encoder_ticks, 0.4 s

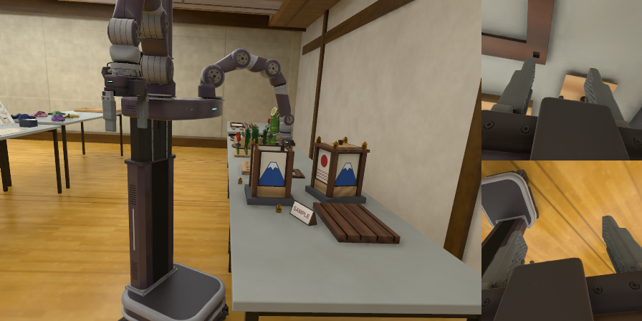R joints 60 27 2 117 0 33 -60, 239 -499 349, 0 0 -100, 0 -100 0, 94. L joints 42 56 33 73 2 18 -16, 363 460 104, 0 -1 -100, 47 -88 1, 62. Torso joints 875. Base. Camera 846 -1058 443, -43 88 -22, 89 45 5
2733,2359,2072,3385,2049,2426,1363,94,2529,2683,2427,2880,2067,2251,1869,62,875,0,0,2048

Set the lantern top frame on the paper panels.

2733,2359,2072,3385,2048,2425,1363,94,2582,2823,2362,2739,2056,2312,1827,62,875,0,0,2048
